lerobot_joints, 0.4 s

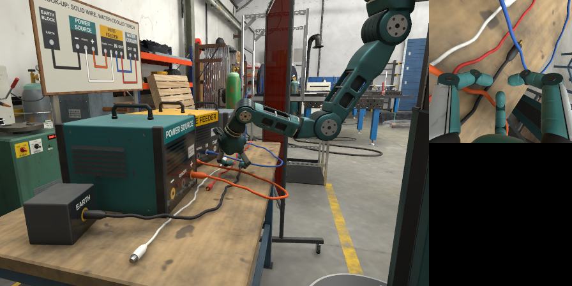R joints -18 24 85 -24 -83 165, 532 20 44, -10 -55 -83, -93 -25 28, 30, tips 0 -24 136, 20 12 136, -20 12 136. Torso joints 665. Base. Camera 352 1006 344, 26 -94 -22, -96 -26 -1
{"j1.pos": -17.6, "j2.pos": 24.1, "j3.pos": 84.8, "j4.pos": -24.5, "j5.pos": -82.7, "j6.pos": 165.1, "grip.pos": 20, "thumb_x.pos": 0.0, "thumb_y.pos": -23.9, "thumb_z.pos": 135.6, "index_x.pos": 20.1, "index_y.pos": 11.6, "index_z.pos": 135.5, "middle_x.pos": -19.9, "middle_y.pos": 11.5, "middle_z.pos": 135.7, "t1.pos": 664.9, "forward.pos": 0.0, "left.pos": 0.0, "turn_left.pos": 0.0}

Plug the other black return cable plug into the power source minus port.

{"j1.pos": -8.6, "j2.pos": 21.1, "j3.pos": 88.8, "j4.pos": -13.7, "j5.pos": -79.1, "j6.pos": 167.2, "grip.pos": 17, "thumb_x.pos": 0.0, "thumb_y.pos": -21.2, "thumb_z.pos": 134.5, "index_x.pos": 15.3, "index_y.pos": 9.1, "index_z.pos": 133.3, "middle_x.pos": -14.7, "middle_y.pos": 8.8, "middle_z.pos": 133.5, "t1.pos": 664.9, "forward.pos": 0.1, "left.pos": 0.0, "turn_left.pos": 0.0}
